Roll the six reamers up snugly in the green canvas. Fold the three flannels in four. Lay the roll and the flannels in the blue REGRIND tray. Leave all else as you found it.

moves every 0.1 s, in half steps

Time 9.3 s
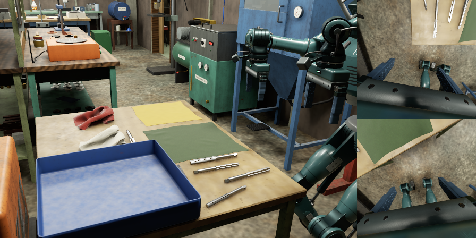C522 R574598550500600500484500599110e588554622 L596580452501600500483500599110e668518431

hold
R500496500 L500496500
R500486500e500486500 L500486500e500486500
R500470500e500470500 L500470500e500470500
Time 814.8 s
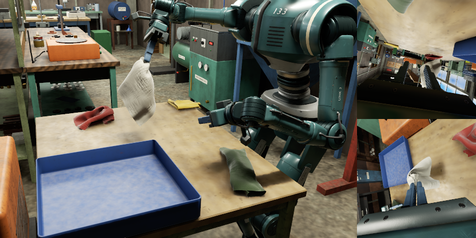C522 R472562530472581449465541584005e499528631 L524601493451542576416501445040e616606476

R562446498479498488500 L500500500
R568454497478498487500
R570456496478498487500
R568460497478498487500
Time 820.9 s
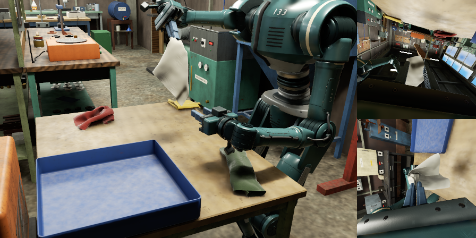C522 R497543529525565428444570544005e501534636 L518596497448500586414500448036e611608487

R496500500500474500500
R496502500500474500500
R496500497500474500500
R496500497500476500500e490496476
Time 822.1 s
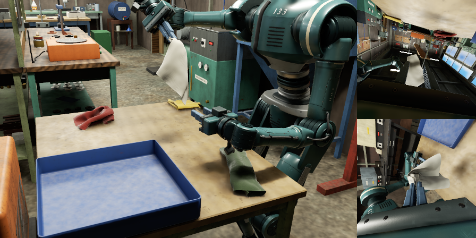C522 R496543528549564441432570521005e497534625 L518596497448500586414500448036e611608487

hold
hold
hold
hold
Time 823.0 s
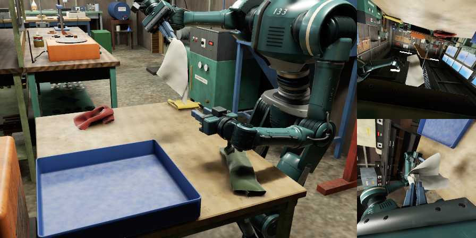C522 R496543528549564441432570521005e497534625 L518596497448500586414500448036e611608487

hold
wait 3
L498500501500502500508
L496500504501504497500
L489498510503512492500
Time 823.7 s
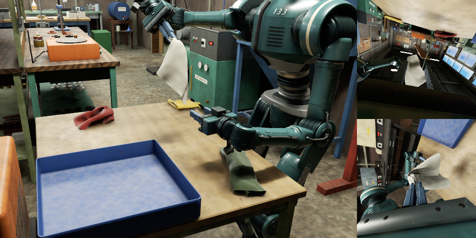C522 R496543528549564441432570521005e497534625 L518596498449500586414500449044e610608486

L486496516504518487500
L481494521505524484500
L479496522504526482500
L478496522506526481500
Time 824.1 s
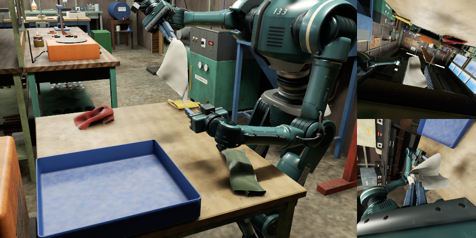C522 R496543528549564441432570521005e497534625 L514595501462501593408510462044e601605482

L479496522506526481500
L480494523505524484500
L481496525504520487500
L487498527502514490500
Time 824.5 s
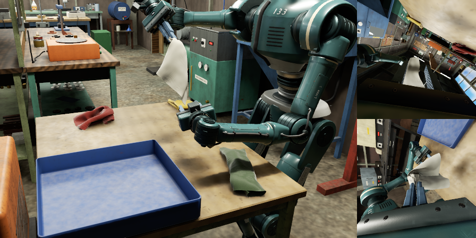C522 R496543528549564441432570521005e497534625 L510594506479501598405524480044e590601479

L490498530
L495500530501502497500
L496500531
L496500531500500500500
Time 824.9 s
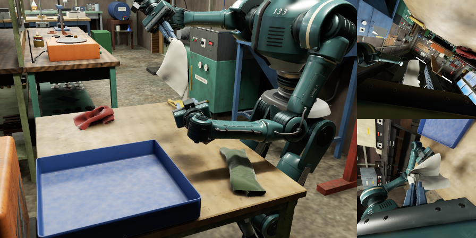C522 R496543528549564441432570521005e497534625 L508594513484500599405528485044e587601482

L496500531
L496500529
L496500524
L497500517
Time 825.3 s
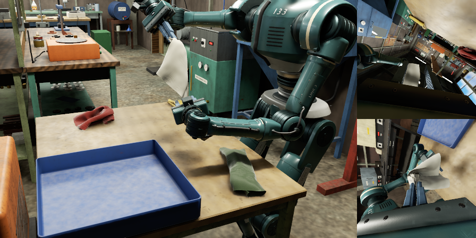C522 R496543528549564441432570521005e497534625 L507594519484500599405528485044e587602485

L498500510
hold
hold
hold
L500500500500500500496
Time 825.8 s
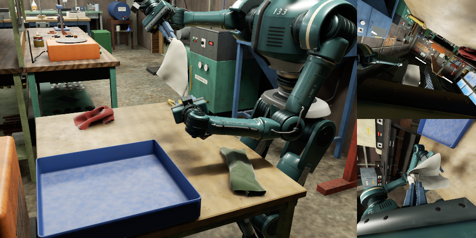C522 R496543528549564441432570521005e497534625 L506594520484500599405528485044e587602485

hold
L500500500500500500496
hold
L500500500500500500496
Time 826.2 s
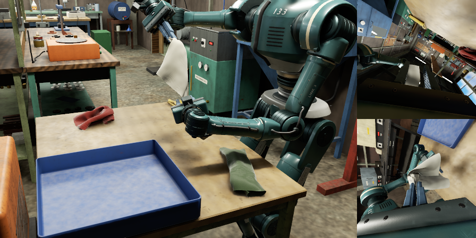C522 R496543528549564441432570521005e497534625 L506594520484500599405528485036e587602485

hold
L500500500500500500496
hold
L500500500500500500496
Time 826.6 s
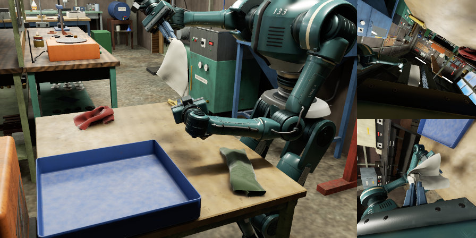C522 R496543528549564441432570521005e497534625 L506594520484500599405528485028e587602485

hold
L500500500500500500496
hold
L500500500500500500496
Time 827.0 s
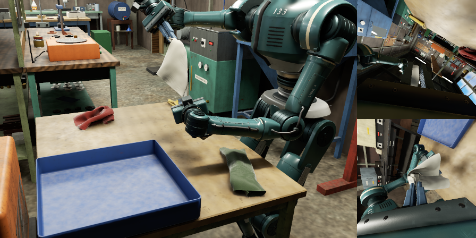C522 R496543528549564441432570521005e497534625 L506594520484500599405528485020e587602485

hold
L500500500500500500496
hold
L500500500500500500497
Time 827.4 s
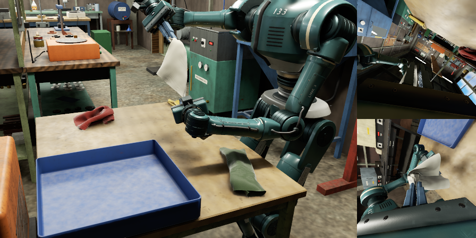C522 R496543528549564441432570521005e497534625 L506594520484500599405528485012e587602485

hold
L500500500500500500497
hold
L500500500500500500497
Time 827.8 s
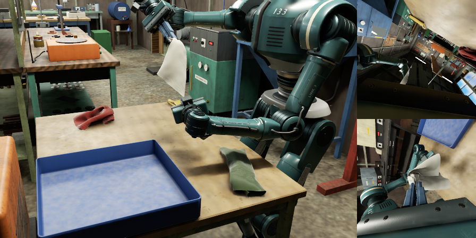C522 R496543528549564441432570521005e497534625 L506594520484500599405528485002e587602485

hold
hold
L500500500500500500506
hold
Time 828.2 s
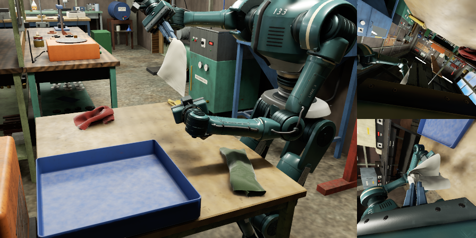C522 R496543528549564441432570521005e497534625 L506594520484500599405528485002e587602485

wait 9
R501500502 L499498498499500503500
R500502504500502500500 L501496497497498508500
R498508510500508500500 L503492496495498516500
R497512517500512500500 L502488495489498523500
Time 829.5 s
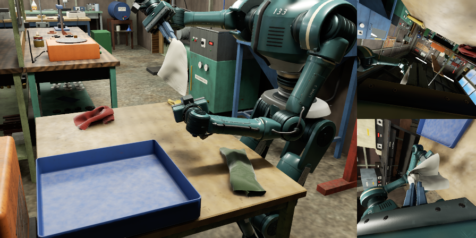C522 R496544529547564440433570523005e498534627 L507593520483501599404521483002e588602485

R496514522500514500500 L503486492488496530500
R496514522500514500500 L504484494486496534500
R496514522500516500500 L505484493486496534500
R496514522500516500500 L503482492486496534500
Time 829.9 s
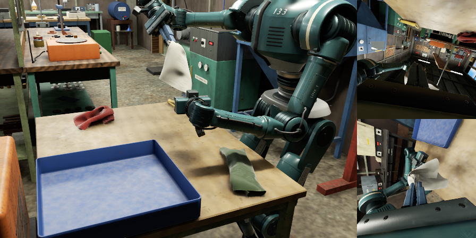C522 R495547534540565435436570530005e501536635 L507590518480508598402497480002e589602484

R496516524502516499500 L503482492487494536500
R496516524502516499500 L504482491487494536500
R496516522501516502500 L504484491487496536500
R496516522501516502500 L503484492488496533500e506502504
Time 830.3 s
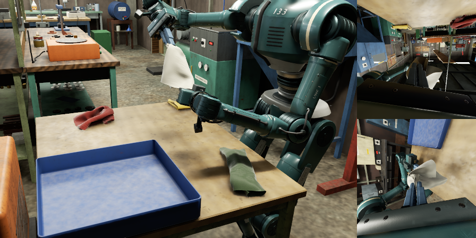C522 R494551539532565431439570538005e505537642 L508586517474512596407469478002e592603483

R497516521500516500500 L503482492486496534500
R497518521499514498500 L504480494486498534500
R499520521498514496500 L503478492483502533500
R500522518496512496500 L503478492483504533500
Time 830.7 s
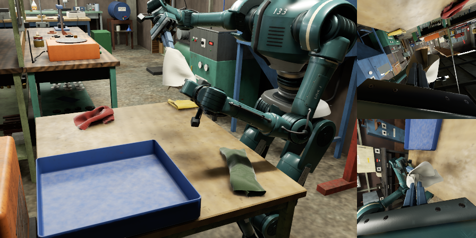C522 R493554543525565428444570544005e509537649 L509582515469515594417448481002e592603482

R502524517495512494500 L503476492480504532500
R502524517495512494500 L504476494480504532500
R502524517495512494500 L504476494480504532500
R500524518496510496500 L504476494482506531500
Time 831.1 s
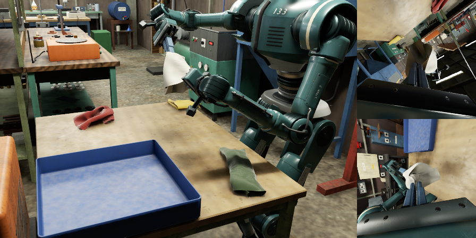C522 R493560547521560423452575546005e515539655 L510577514468522592434425494002e591602479

R500526518496510496500 L503474492480506532500
R502524517495512494500 L503474492480504532500
R502524517495512494500 L503476492480504532500
R502524517495512494500 L503476492482504531500e491494491
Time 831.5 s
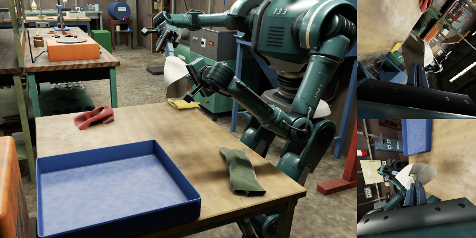C522 R493565551516557419459578547005e520539661 L510571512465527590453412509002e589600475

R501522515496510496500 L501478493483504529500e490494494
R500520513496510496500 L502480495484504526500
R500514509496506497500 L503486496489504519500
R501508506 L501492497494502510500
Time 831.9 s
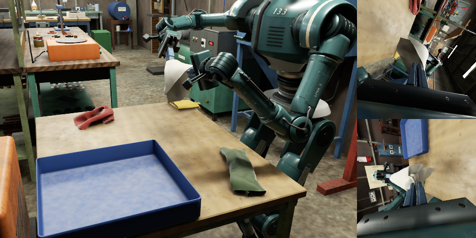C522 R494569554513554417464581547005e524539664 L511567511463531588471407520002e588599473

hold
hold
R500500500500502500500
hold
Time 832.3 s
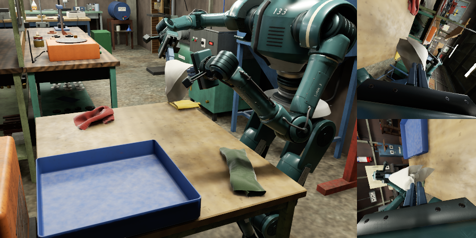C522 R494569554512554416464581547005e524539664 L511567511462531587472406521002e588599473

hold
hold
hold
hold
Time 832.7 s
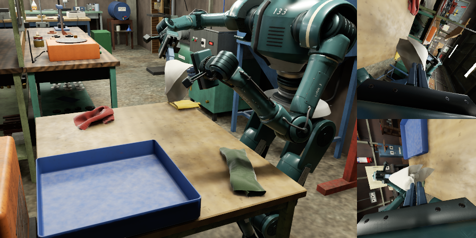C522 R494569554512554416465581547005e525539664 L511567511462531587472406521002e588599473

R500500500499500498539 L500500500501500502500
L500498500499500503500
R499500503500500496500 L500496500497502504500
R498502505501502488500 L500490500494504510500
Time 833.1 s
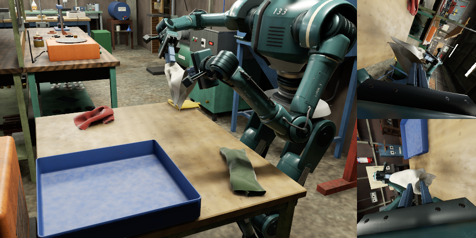C522 R494569554513553416466582546024e524539664 L511567511462531587473406522002e588598473

R496506509499506480500 L500486500491508518500
R495508512497508472500 L500480500488510524500
R493508517499508467500 L500476500486512530500
R493508517498508465500 L500472500484512530500
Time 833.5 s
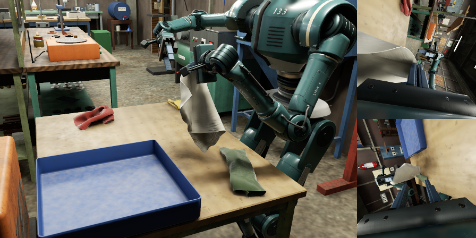C522 R493571556518550415481586547044e525539665 L511563511463532587488405530002e585596471

R495508516498510465500 L500472500484512530500
R495508516498510465500 L501472502484514530500
R493508517500508464500 L501474502485514532500
R492510515499508462500 L500474500485512532500
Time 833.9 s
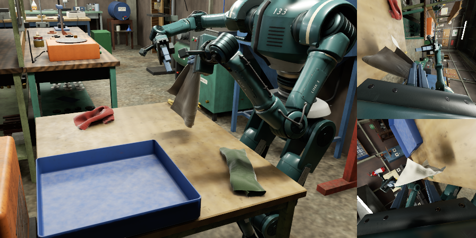C522 R491572560525543413511588546044e525540665 L511557511464535587516411542002e581593468

R492510515497510463500 L500472500484512530500e479486495
R496510513498508465500 L500474500484512530500
R496512511500508464500 L500474500486512530500
R499518503502506463500 L500478500487512527500
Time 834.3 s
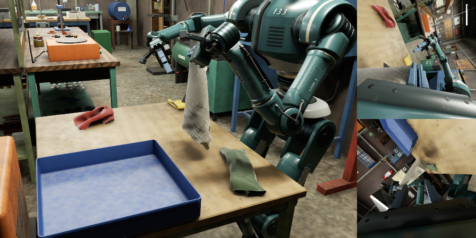C522 R490574563529535411534583544044e525542664 L511552511464537586536421549002e577590466

R502522495502506463500 L499480503488512524500
R504522489503504465500 L499484503489510523500
R505524488503504465500e483510484 L499484503489510523500
R507526487502504463500e486512485 L499484503488510521500
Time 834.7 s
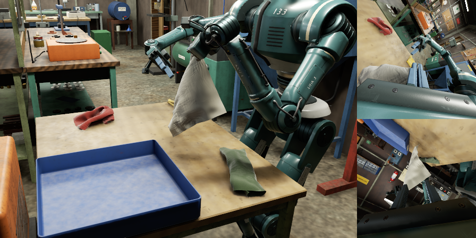C522 R490580562535527410559568544044e522545661 L511547511464538585556436552002e575587465

R507524487502504463500e487524482 L499482503488510521500
R505526488504502462500e492532484 L499484503488510521500
R504526487502502463500e494534483 L499484503489512523500
R504526487502504463500e499538485 L499484503489512523500
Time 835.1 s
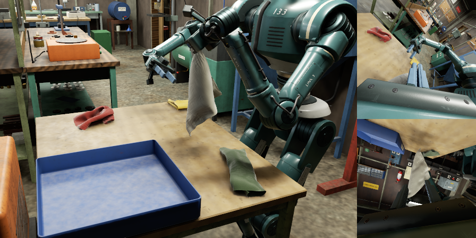C522 R492585559540518410576548543044e520551658 L510544512464540585569451552002e572584464

R507526487502504463500e503536487 L499482503488510521500
R507524487502504463500e502534486 L499482503488510521500
R504524487502504463500e502534486 L499484503491510522500
R505526488504504464500e504536485 L499484503491510522500
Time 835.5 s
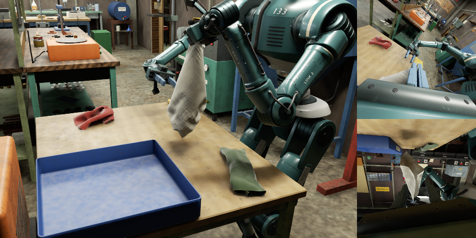C522 R493590556541508409588525541044e520559655 L510540512464541584580467550002e569582463

R505524488503504465500e506536486 L499484503490510521500
R505520488502502468500e506532486 L499486503489510519500
R504518491501502475500e507528487 L499488503492508515500
R502512495501502484500e508520494 L499492503496504509500
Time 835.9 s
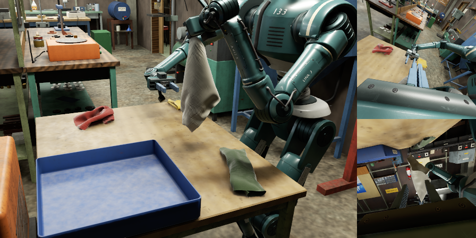C522 R494595554540501408592503540044e522566652 L510537513465542584587482546002e567579462

Re505512497 L501496502498502505500
R500502500501500497500
hold
hold
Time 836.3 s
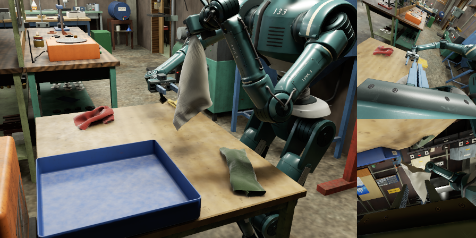C522 R494596554540500408592499540044e522567651 L510537513464542584588484545002e567579462

hold
hold
hold
hold
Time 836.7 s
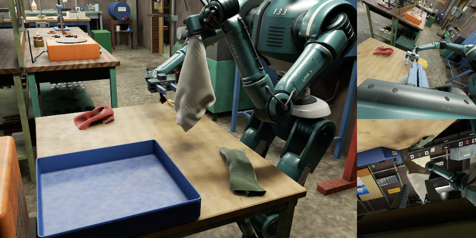C522 R494596554540500408592500540044e522567651 L510537513464542584588484545002e567579462

hold
hold
hold
hold
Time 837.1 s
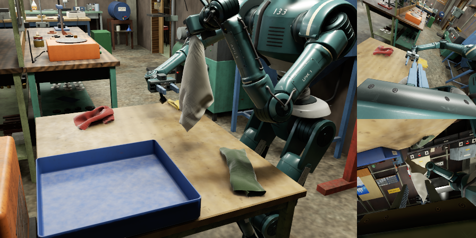C522 R494596554540500408592500540044e522567651 L510537513464542584588484545002e567579462

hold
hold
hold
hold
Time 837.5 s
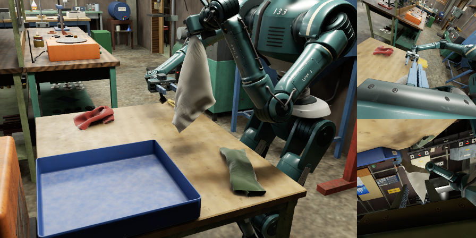C522 R494596554540500408592500540044e522567651 L510537513464542584588484545002e567579462

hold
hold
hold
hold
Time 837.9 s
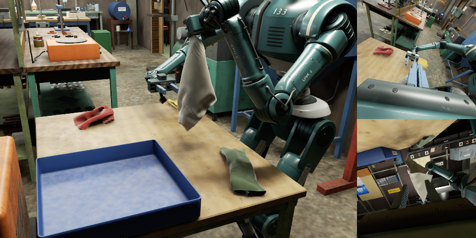C522 R494596554540500408592500540044e522567651 L510537513464542584588484545002e567579462

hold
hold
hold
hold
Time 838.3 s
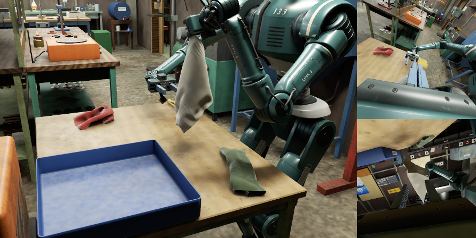C522 R494596554540500408592500540044e522567651 L510537513464542584588484545002e567579462

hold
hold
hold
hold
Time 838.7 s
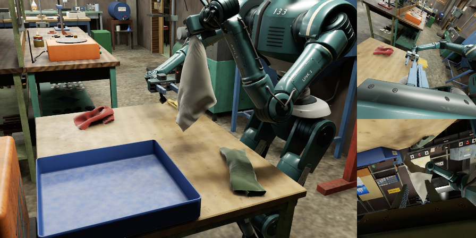C522 R494596554540500408592500540044e522567651 L510537513464542584588484545002e567579462

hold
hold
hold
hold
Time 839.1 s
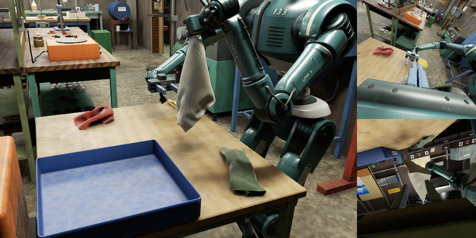C522 R494596554540500408592500540044e522567651 L510537513464542584588484545002e567579462

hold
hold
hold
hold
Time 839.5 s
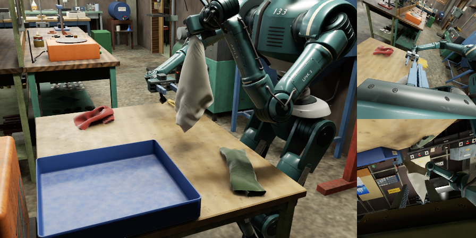C522 R494596554540500408592500540044e522567651 L510537513464542584588484545002e567579462

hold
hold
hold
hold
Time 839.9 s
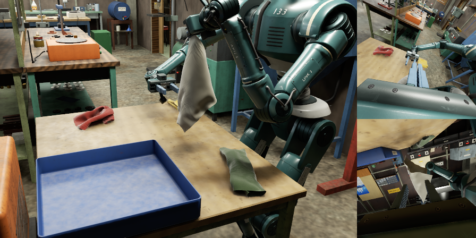C522 R494596554540500408592500540044e522567651 L510537513464542584588484545002e567579462

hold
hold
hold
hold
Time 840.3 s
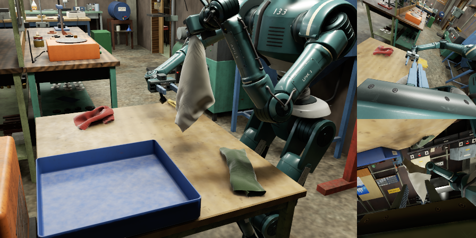C522 R494596554540500408592500540044e522567651 L510537513464542584588484545002e567579462

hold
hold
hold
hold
